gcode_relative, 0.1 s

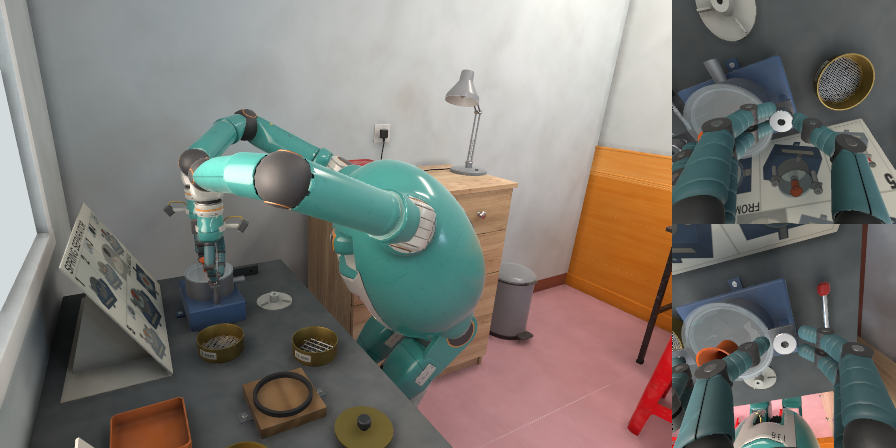R 511 -94 913, 0 0 -100, -3 -100 0, 31, tips 0 -25 146, 12 24 147, -12 23 147. L 487 57 915, 0 0 -100, 22 98 0, 16, tips 0 16 144, 12 -16 145, -12 -17 146. Base. Camera 500 985 1348, -30 -90 -33, -95 31 2

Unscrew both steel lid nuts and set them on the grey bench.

T1 G91 G1 X0.0 Y0.0 Z0.0 A0.0 B0.0 C0.0 S31.0
T2 G91 G1 X0.0 Y0.0 Z0.0 A0.0 B0.0 C0.0 S1.1
T2 M100 (thumb) 0.0 1.9 1.9
T2 M100 (middle) 0.0 -1.1 1.1
